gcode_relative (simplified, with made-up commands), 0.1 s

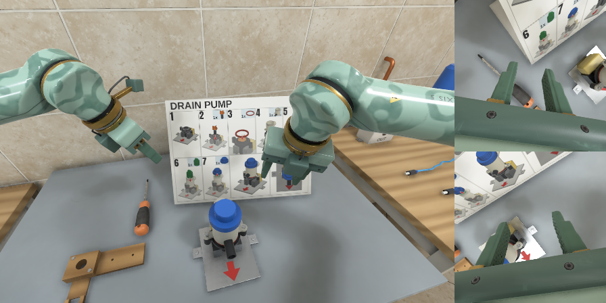R 502 -64 183, 26 10 -96, -6 -99 -12, 58. L 521 238 196, 34 -25 -91, -57 -82 1, 35. Base. Head 8 39. Camera 194 11 487, 77 10 -63, 13 -99 0

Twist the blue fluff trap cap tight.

T1 G91 G1 X9.5 Y-13.1 Z-3.5 A-0.4 B-2.0 C8.0 S57.9
